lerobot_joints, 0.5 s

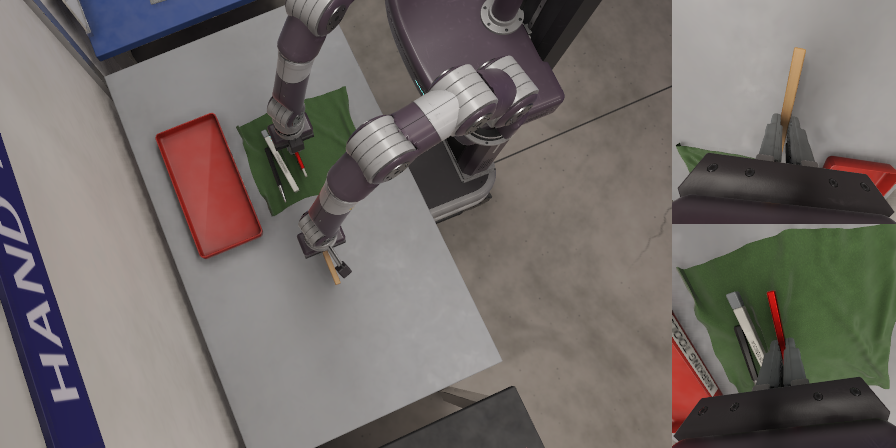R joints -28 61 9 93 0 17 -63, 432 7 43, 1 0 -100, -100 -1 -1, 8. L joints 12 47 25 87 0 21 -101, 460 272 73, -1 0 -100, 100 1 -1, 12. Torso joints 791. Base. Camera 514 528 1462, -7 -21 -98, -93 38 -1
{"right_j1.pos": -27.7, "right_j2.pos": 60.8, "right_j3.pos": 8.7, "right_j4.pos": 92.6, "right_j5.pos": 0.1, "right_j6.pos": 17.2, "right_j7.pos": -62.8, "right_grip.pos": 8, "left_j1.pos": 11.6, "left_j2.pos": 47.1, "left_j3.pos": 25.0, "left_j4.pos": 87.0, "left_j5.pos": 0.1, "left_j6.pos": 21.2, "left_j7.pos": -101.2, "left_grip.pos": 13, "t1.pos": 790.8, "forward.pos": 0.0, "left.pos": 0.0, "turn_left.pos": 0.0}

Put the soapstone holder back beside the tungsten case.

{"right_j1.pos": -27.7, "right_j2.pos": 64.3, "right_j3.pos": 9.3, "right_j4.pos": 90.0, "right_j5.pos": 0.1, "right_j6.pos": 15.5, "right_j7.pos": -62.8, "right_grip.pos": 0, "left_j1.pos": 11.6, "left_j2.pos": 47.1, "left_j3.pos": 25.0, "left_j4.pos": 87.0, "left_j5.pos": 0.1, "left_j6.pos": 21.2, "left_j7.pos": -101.2, "left_grip.pos": 0, "t1.pos": 790.8, "forward.pos": -0.2, "left.pos": -0.1, "turn_left.pos": 0.0}
